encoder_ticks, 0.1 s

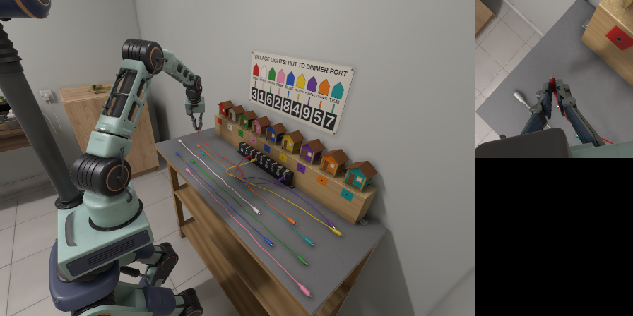R joints -36 38 5 82 5 42 -25, 517 443 92, 17 29 -94, 88 -48 1, 10. Torso joints 281. Base. Camera 51 -600 598, 49 69 -53, 82 -57 2
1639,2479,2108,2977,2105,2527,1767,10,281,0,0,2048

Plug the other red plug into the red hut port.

1593,2460,2058,2978,2096,2535,1887,0,281,0,0,2048
